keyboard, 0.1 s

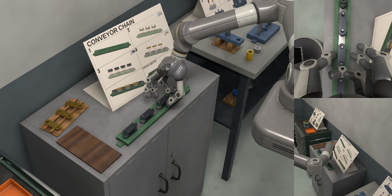R 67 1160 1288, -30 91 -28, -76 -6 64, 42, tips 0 -34 175, 30 49 180, 0 31 176, -30 -24 129. Base. Camera 1210, 0 67 74, 100 0 0

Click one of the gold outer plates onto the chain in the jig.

> a4 r17 s2 e1 z6 thumb 0 1 -4 ring 0 38 -22
